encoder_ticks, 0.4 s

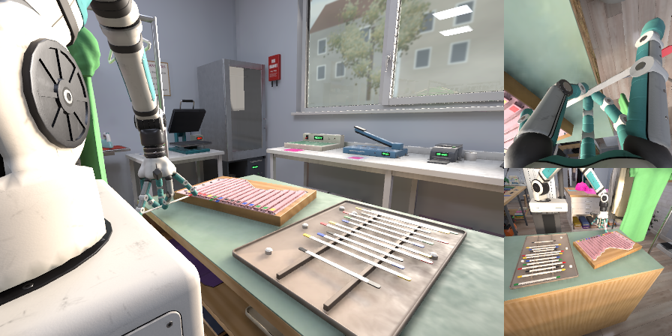R joints -61 41 95 -2 43 -45, 347 501 38, 3 1 -100, -30 95 0, 10, tips 0 -12 146, 104 -34 137, 8 12 146, -8 11 147, -106 -34 135. Torso joints 706. Base. Camera 100 -234 299, 62 75 -21, 77 -64 -2
1357,2512,3131,2025,2532,1532,10,0,-12,146,104,-34,137,8,12,146,-8,11,147,-106,-34,135,706,0,0,2048

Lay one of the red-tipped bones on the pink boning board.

1388,2551,3055,2017,2561,1506,6,0,-9,145,109,-35,133,8,11,145,-7,9,145,-105,-34,135,706,0,0,2048
